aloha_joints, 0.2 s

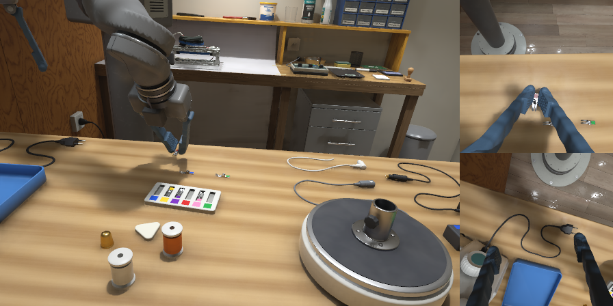R joints 83 -4 -80 81 124 -123 74, 473 136 176, 0 0 -100, -79 62 0, 124. L joints 100 -2 129 92 27 79 105, 347 478 39, -48 -13 -87, -25 97 0, 7. Camera 824 841 319, -80 -40 -44, -47 88 5
[1.738, -0.042, 2.250, 1.614, 0.473, 1.376, 1.831, 0.05, 1.446, -0.063, -1.393, 1.409, 2.162, -2.149, 1.287, 1.00]

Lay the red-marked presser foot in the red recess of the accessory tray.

[1.693, 0.073, 2.223, 1.368, 0.366, 1.526, 1.874, 0.05, 1.447, -0.063, -1.393, 1.408, 2.162, -2.150, 1.286, 1.00]
